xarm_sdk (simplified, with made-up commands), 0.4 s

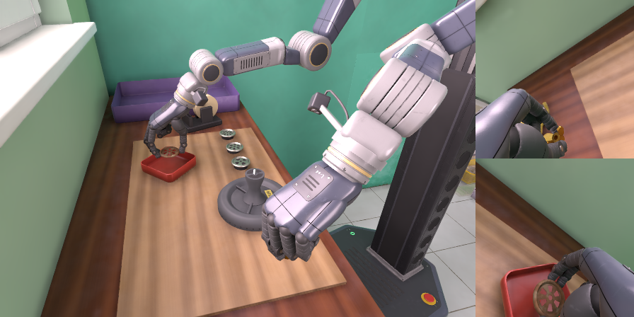R 674 -260 67, 0 0 -100, 96 -28 0, 46, tips 15 14 124, 24 76 126, 6 75 125, -10 43 56, -22 42 51. L 645 214 146, 0 0 -100, -100 8 0, 0, tips 15 -37 124, 16 -58 125, 7 -45 63, -10 -43 56, -22 -42 51. Base. Camera 841 435 477, -40 -74 -54, -88 48 -1
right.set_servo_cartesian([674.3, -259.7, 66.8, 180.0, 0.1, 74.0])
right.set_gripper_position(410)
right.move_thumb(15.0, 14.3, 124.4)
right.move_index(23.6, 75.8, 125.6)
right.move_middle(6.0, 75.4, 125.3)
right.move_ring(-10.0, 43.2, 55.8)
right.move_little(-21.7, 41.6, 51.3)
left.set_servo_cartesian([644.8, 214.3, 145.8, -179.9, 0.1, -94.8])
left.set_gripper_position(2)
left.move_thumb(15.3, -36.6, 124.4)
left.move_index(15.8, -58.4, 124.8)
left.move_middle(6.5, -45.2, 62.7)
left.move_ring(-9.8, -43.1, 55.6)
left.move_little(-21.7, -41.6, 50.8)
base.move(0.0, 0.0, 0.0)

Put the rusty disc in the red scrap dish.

right.set_servo_cartesian([675.2, -259.9, 46.5, 179.9, 0.2, 74.0])
right.set_gripper_position(282)
right.move_thumb(16.0, 23.0, 123.6)
right.move_index(22.9, 70.8, 125.3)
right.move_middle(6.0, 71.2, 124.6)
right.move_ring(-10.1, 43.5, 55.5)
right.move_little(-21.0, 40.8, 52.1)
left.set_servo_cartesian([645.1, 214.1, 145.9, -179.8, 0.0, -94.8])
left.set_gripper_position(0)
left.move_thumb(16.2, -51.3, 119.6)
left.move_index(17.7, -44.5, 119.3)
left.move_middle(6.5, -45.2, 62.6)
left.move_ring(-9.9, -43.3, 55.2)
left.move_little(-21.0, -40.7, 51.5)
base.move(0.1, 0.0, 0.0)
